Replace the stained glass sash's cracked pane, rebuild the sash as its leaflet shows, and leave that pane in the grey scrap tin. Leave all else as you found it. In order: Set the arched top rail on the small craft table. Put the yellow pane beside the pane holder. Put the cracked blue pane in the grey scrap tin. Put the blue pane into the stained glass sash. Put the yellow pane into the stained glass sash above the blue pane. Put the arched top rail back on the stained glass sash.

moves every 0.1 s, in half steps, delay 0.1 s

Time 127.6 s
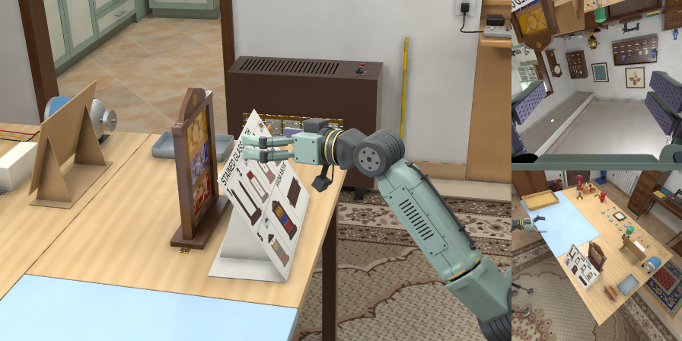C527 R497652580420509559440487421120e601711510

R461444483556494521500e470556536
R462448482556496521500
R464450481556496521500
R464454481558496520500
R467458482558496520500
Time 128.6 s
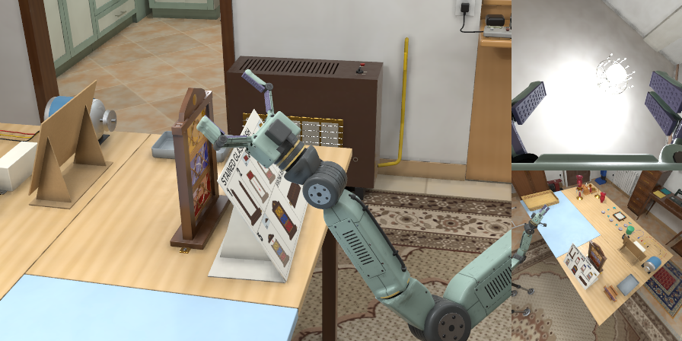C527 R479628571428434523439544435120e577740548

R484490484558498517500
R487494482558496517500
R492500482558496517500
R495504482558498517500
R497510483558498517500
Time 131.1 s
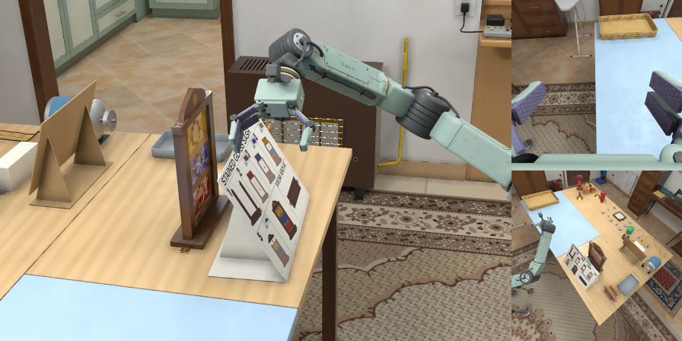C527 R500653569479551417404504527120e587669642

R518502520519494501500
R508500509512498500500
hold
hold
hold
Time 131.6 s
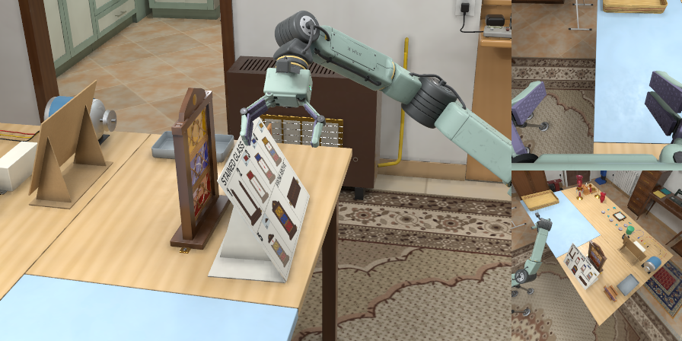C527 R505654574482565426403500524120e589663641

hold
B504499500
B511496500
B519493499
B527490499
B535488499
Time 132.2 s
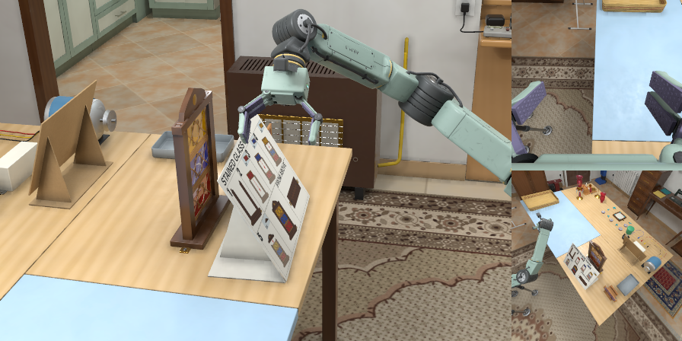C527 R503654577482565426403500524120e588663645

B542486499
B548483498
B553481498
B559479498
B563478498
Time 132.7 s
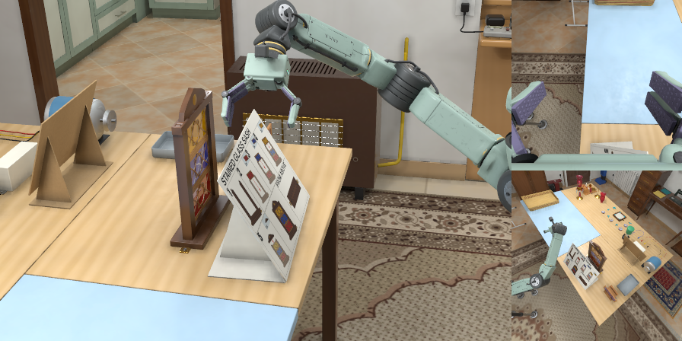C527 R494654601481565426403500525120e579663667

B565478497
B567477497
B568476497
B568476498
B567476498
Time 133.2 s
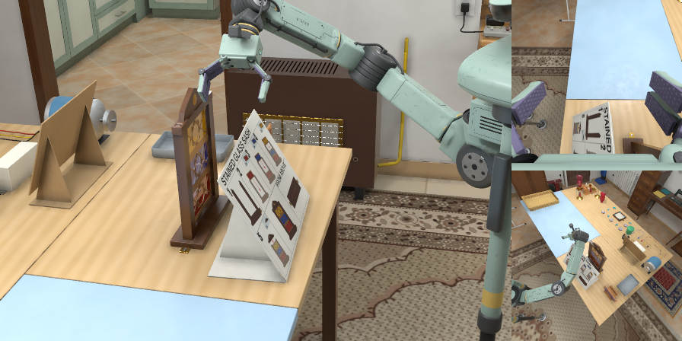C527 R479654636480565426403500525120e565663702

B566477498
B564478498
B562479498
B557480498
B550482498
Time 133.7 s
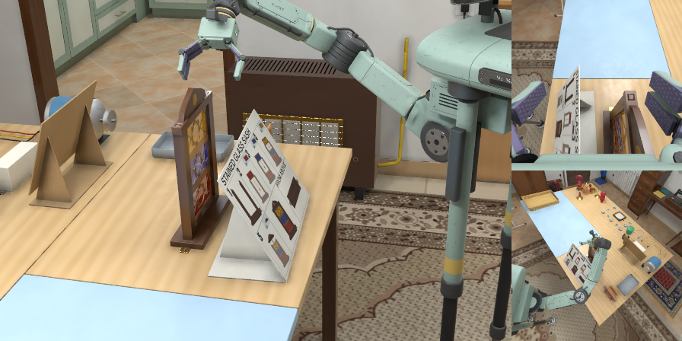C527 R466654672480564426403500526120e552663737

B544484498
B539486498
B531489499
B524492499
B516495500
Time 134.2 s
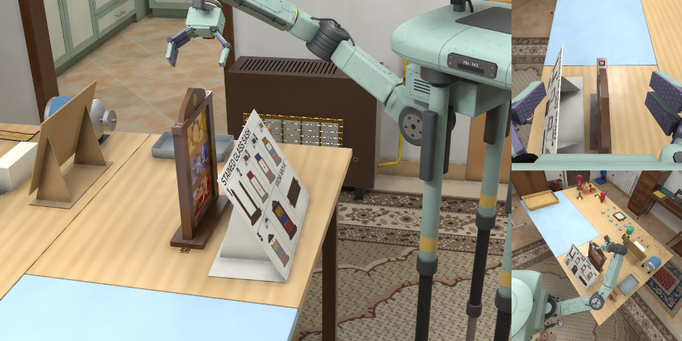C527 R457654695480564426404500527120e543663759

B508497500
hold
hold
hold
hold
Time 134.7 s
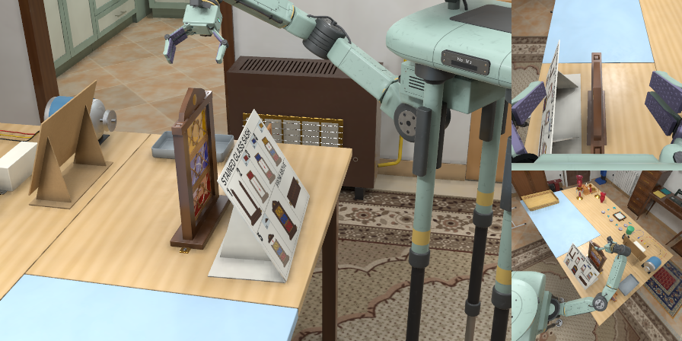C527 R456654699479564426404500527120e542663764

hold
hold
R496516490500500500460
R493534481500498500460
R492552472500498500460
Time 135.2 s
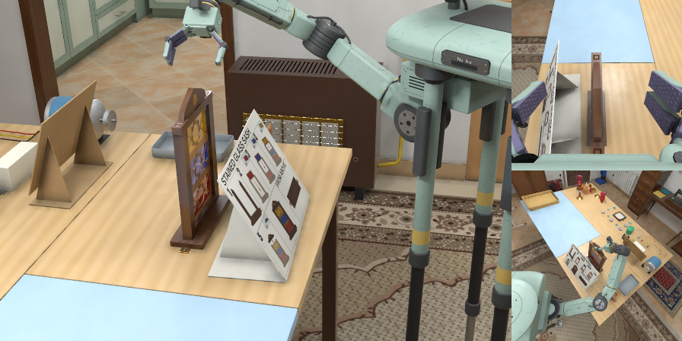C527 R455656698479564426404500527116e542664764

R491560470500498500460
R495562480500500500460
R496560490500500500460
R500548500500500500460
R500536500500500500460
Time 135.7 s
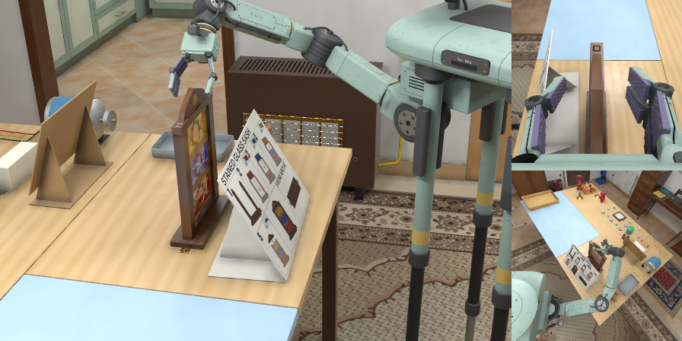C527 R453671693480565426403500526073e541671767

R500518500500500500467
R500506500
hold
R500500500500500500460
R500500500500500500464
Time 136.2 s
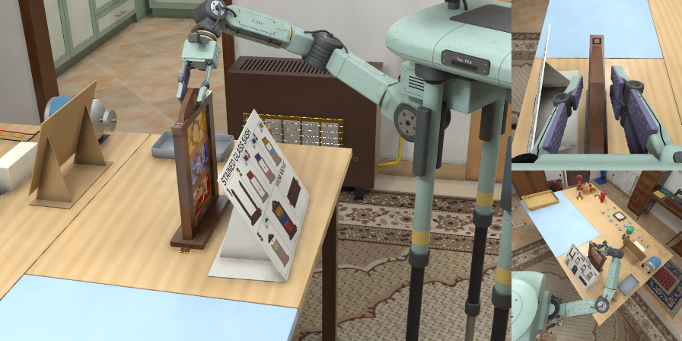C527 R454675693480565426403500526035e541674769

hold
hold
hold
hold
hold
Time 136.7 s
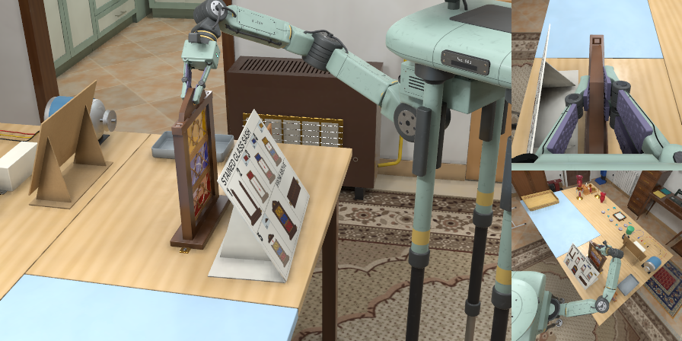C527 R454675693480565426403500526014e541674769

hold
hold
hold
R500476500
R498452501
R497436507
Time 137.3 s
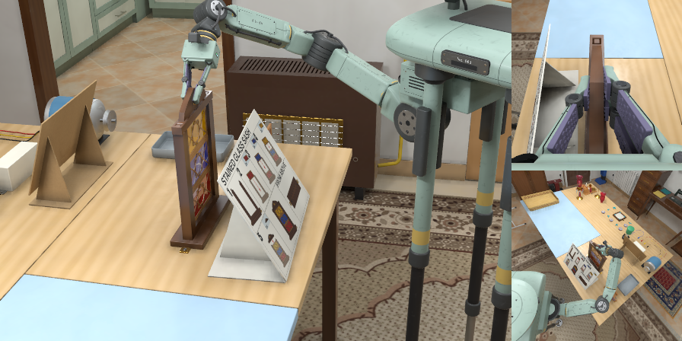C527 R453673693480564426403500526013e541673769

R492438514500502500500
R482460532498506501500
R473486547498510501500
R463520565500514500500
R459548570500516500500
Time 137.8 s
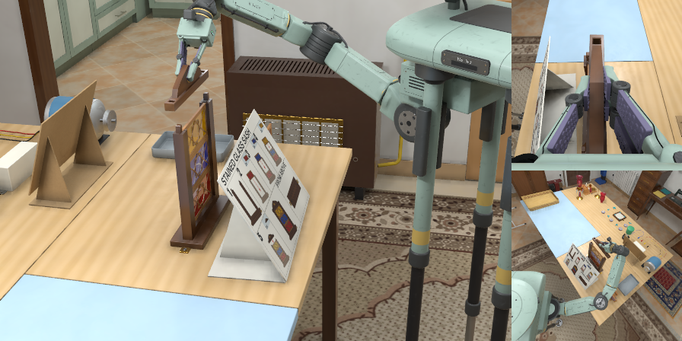C527 R450661699477564427404500529013e540667764

R459572567500518500500
R463588562500518500500
R470596554500518500500
R474604549500518500500e523544537
R475606543500518500500e524546535
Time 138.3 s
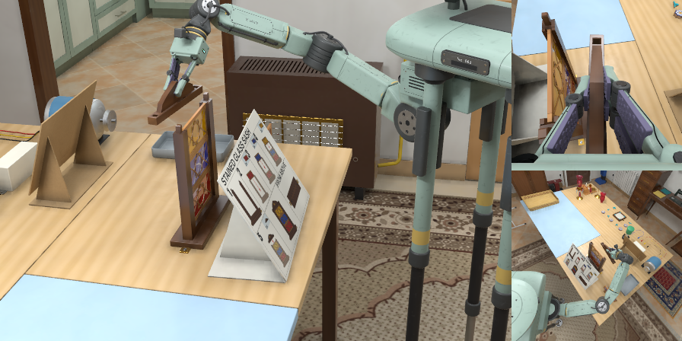C527 R440680716467564431410500544013e542677771

R476604541500518500500
R477602540500516500500
R478608541502516499500
R477604540502516499500
R476602538500518500500
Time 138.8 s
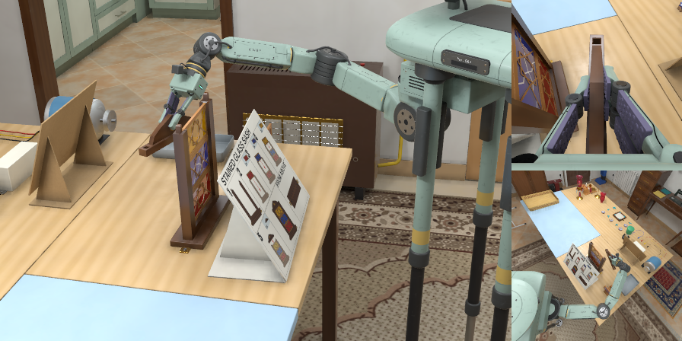C527 R433709727457564437418500557013e547691779

R477604540500518500500
R479604539501516502500
R482602535501514502500
R485596528500512500500
R492576517
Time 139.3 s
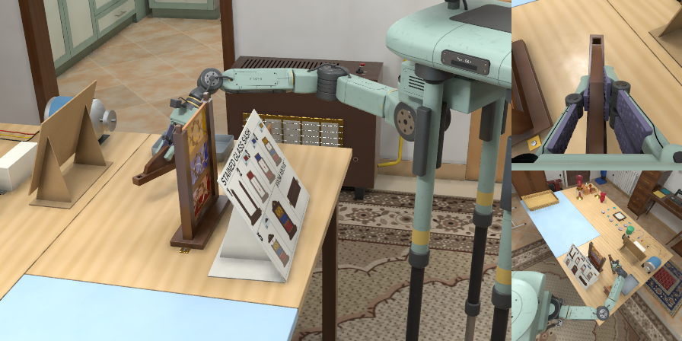C527 R428736736448564444427500568013e549704781

R497550507
R501524502
hold
hold
hold
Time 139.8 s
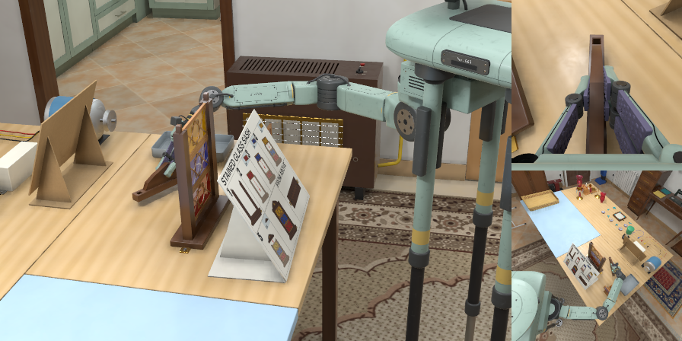C527 R427748739446564445429500570013e550710780

hold
R500512500500502500500
R500524500
R502528499
R502522499
R500512500
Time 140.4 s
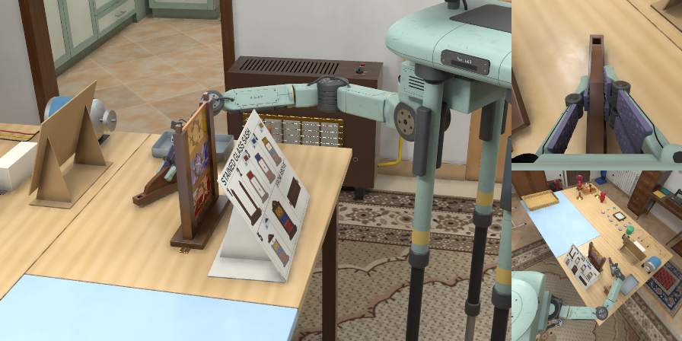C527 R427752739446564446429500571013e550712780

R500504500500500500522
hold
hold
hold
hold
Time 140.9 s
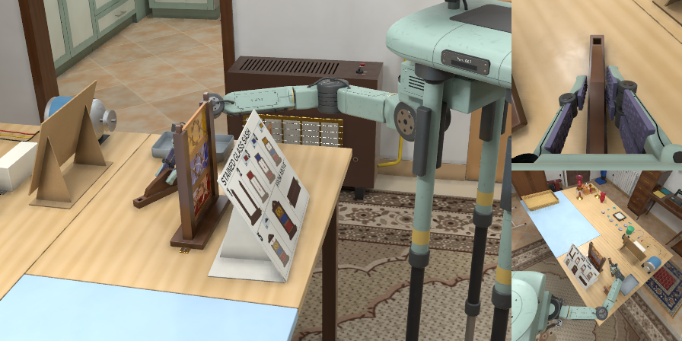C527 R427754739446564446429500571029e550713780

hold
hold
hold
R500478500
R500454500
R500424500
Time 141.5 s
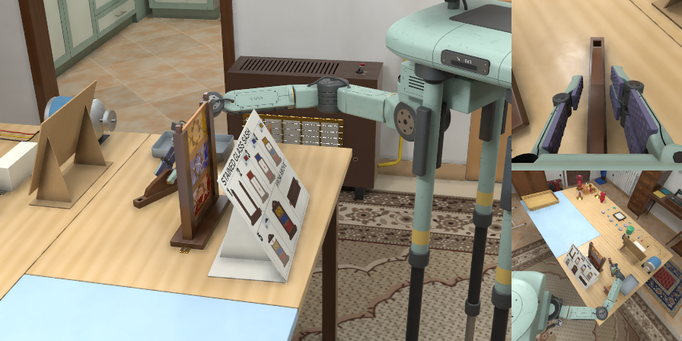C527 R427751739446564446429500571035e550712780

R502406499502498499490
R502394496502494499500
R504392488502490499500
R510392478502486499500
R515396467502484499500
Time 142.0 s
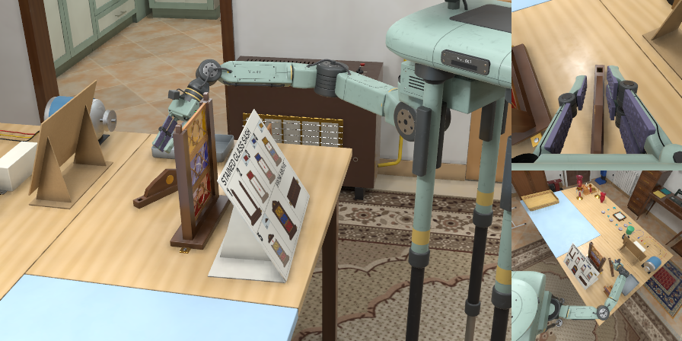C527 R428725737449565444426500567025e548699780

R519398458502484499500
R522406451502484499500
R527410441502482499500
R531418436503482498500e490450480
R534418430503480498500e487448475
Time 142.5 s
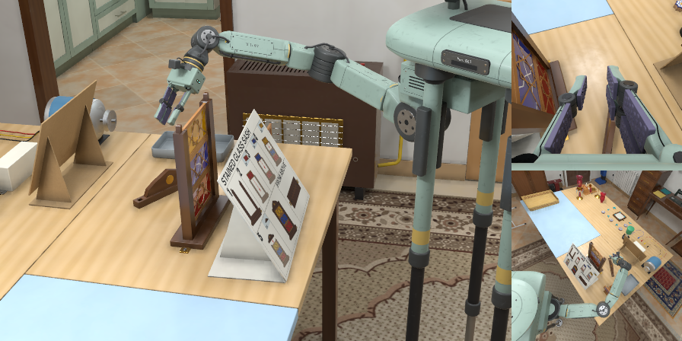C527 R434700724458567438417499555025e545686776

R533422428502480499500e486452473
R532422426501480497500e486456469
R533426428502482496500e482460467
R536430424503480498500e480462463
R536434421502480499500
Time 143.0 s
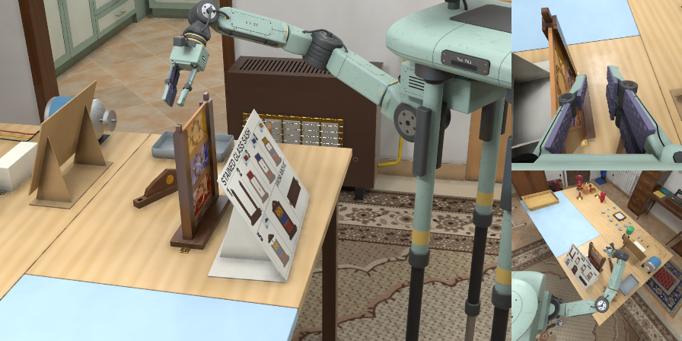C527 R443679705471569434408500540025e541673769

R536446424502482499500
R532466433502484499500
R525496449502488499500
R517522463499492498500
R511552479
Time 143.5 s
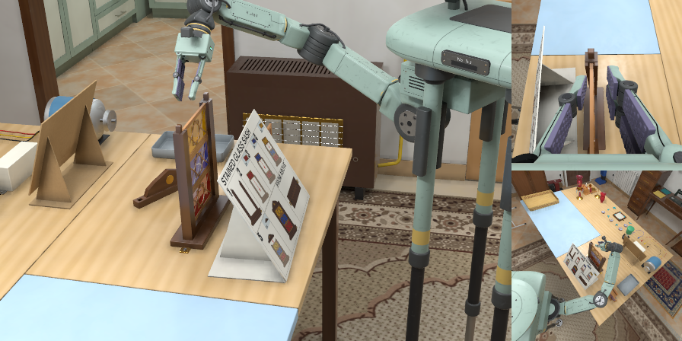C527 R451671688481571432404500527025e537667761

R504574491500498500500
R501576497
R500566500
R501550502
R501538502
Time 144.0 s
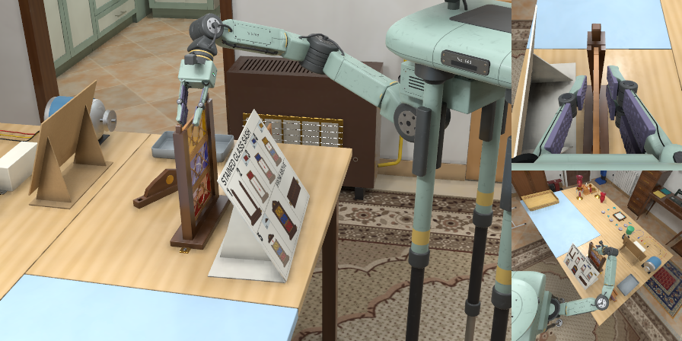C527 R452688686482571432403500526025e538675767

R498520501
R500506500
hold
R500500500500500500474
hold
hold
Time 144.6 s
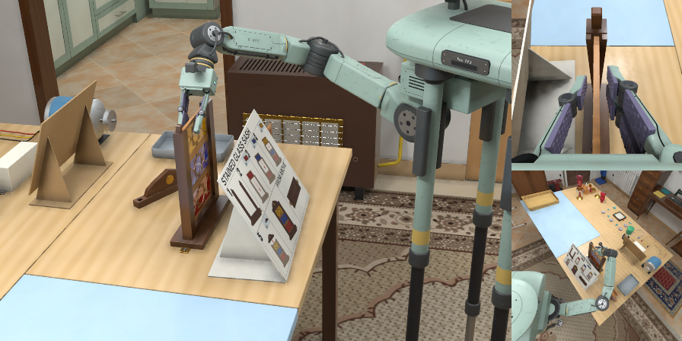C527 R452692686482571432403500526025e538678768

hold
hold
hold
hold
hold
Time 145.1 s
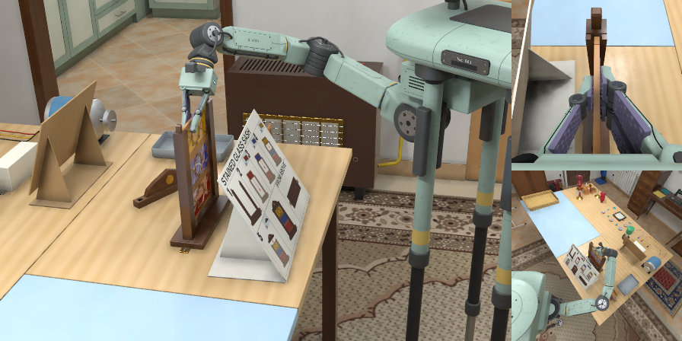C527 R452692686482571432403500526007e538678768

hold
hold
R500478500
R500454500
R500428500
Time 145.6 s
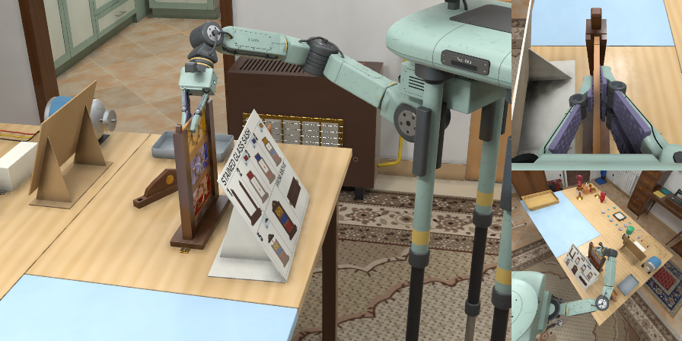C527 R452691686482571432403500526006e538678768

R500416500
R500408500
R500408500
R499414503
R497426511e488472465
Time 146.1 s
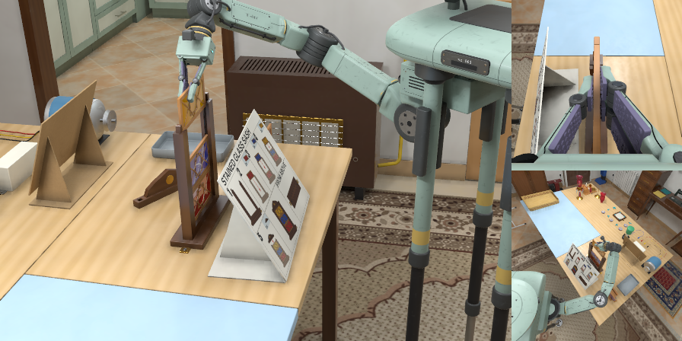C527 R452669687482571432403500526006e537667760

R492448529e487488475
R489472547
R487488574
R491496592
R501500605
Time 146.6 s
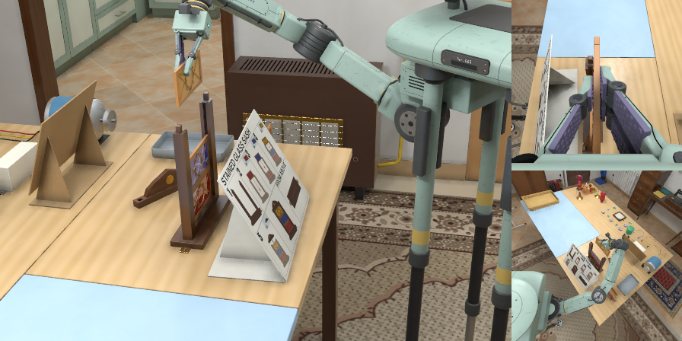C527 R450657696482571432403500526006e535663755

R513500609
R529500609
R540500602
R547504603
R549508599
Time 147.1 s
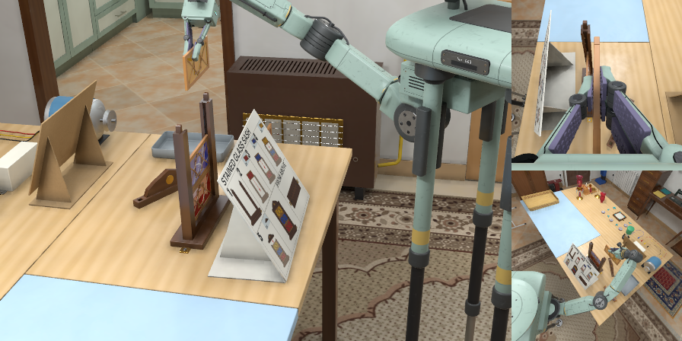C527 R454657724481570432403499526006e541664764

R551518598e550508547
R550528593e550512547
R549542592e551524548
R544554583
R541568578
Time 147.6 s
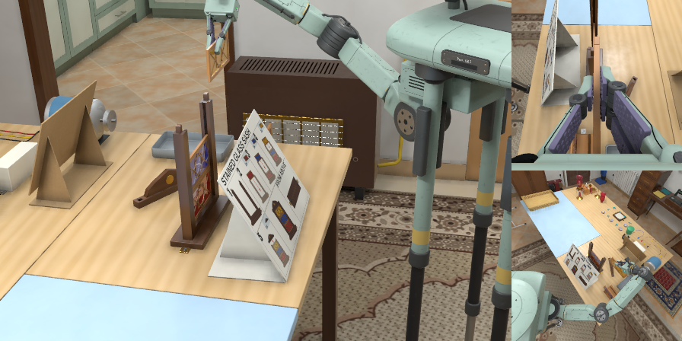C527 R467663750481570432403499526006e554668776

R537578571
R532586560
R527594551
R522598543
R518602536
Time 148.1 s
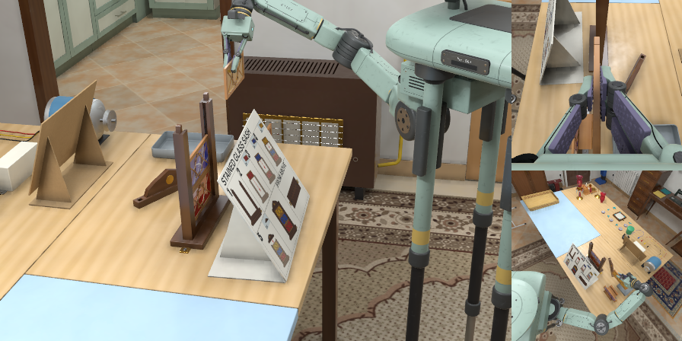C527 R476684767481571432403500526006e566682788

R515606528
R512608523
R509606515
R507606512
R505604509e522552505
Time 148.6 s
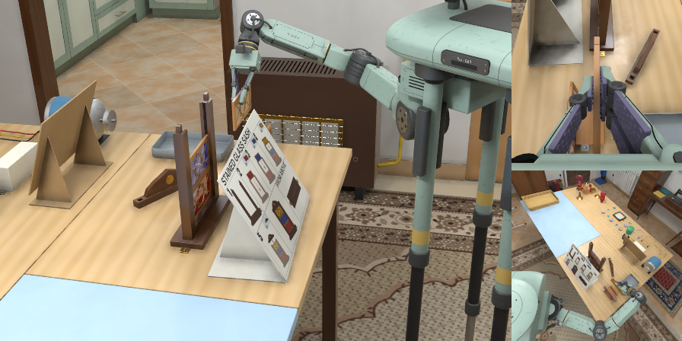C527 R480712774482570431403500526006e573699793

R501596506e515544502
R502574503
R501546502
R501522502
hold
